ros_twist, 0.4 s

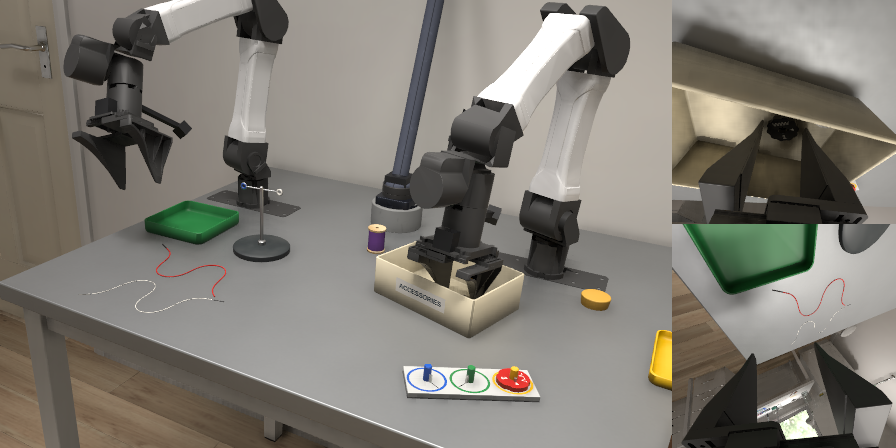R 338 -338 918, 46 31 -83, -11 95 29, 75. L 255 212 817, 17 -4 -99, 23 97 0, 51. Camera 1087 417 1257, -83 -42 -37, -47 88 4

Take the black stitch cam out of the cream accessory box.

right_twist: {linear: {x: 0.000, y: 0.000, z: 0.000}, angular: {x: 0.00, y: 0.00, z: 0.00}}
right_gripper: {position: 0.075}
left_twist: {linear: {x: 0.001, y: 0.000, z: -0.001}, angular: {x: 0.00, y: 0.00, z: 0.00}}
left_gripper: {position: 0.041}
